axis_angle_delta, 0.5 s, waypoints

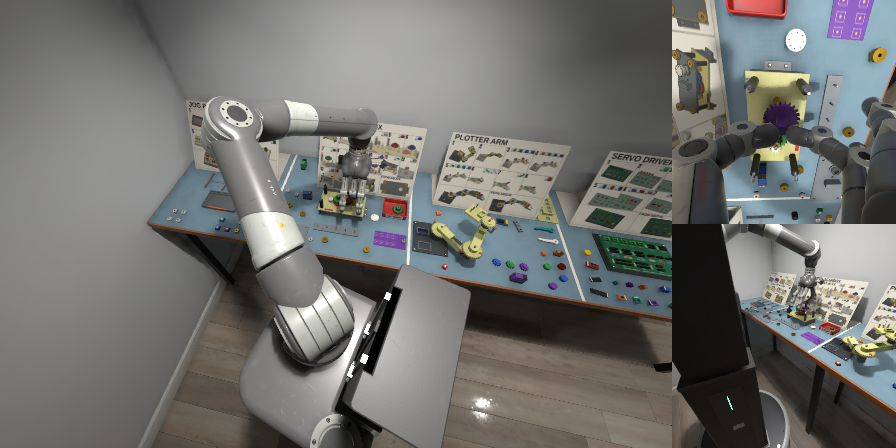R 194 -528 137, -2 6 -100, -26 96 6, 6, tips 0 -17 158, 30 95 176, 0 12 161, -30 95 177. Base. Head -64 56. Camera -29 92 874, 25 -50 -83, -90 -44 0

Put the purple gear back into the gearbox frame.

position: 0.0 -0.6 -0.8; rotation: -0.77 -0.49 -0.41 0.5; gripper: 0.0; thumb: 0.0 0.3 -0.2; index: 0.0 0.0 0.0; middle: 0.0 -0.7 -0.4; ring: 0.0 0.0 0.0
base: 0.0 0.0 0.0
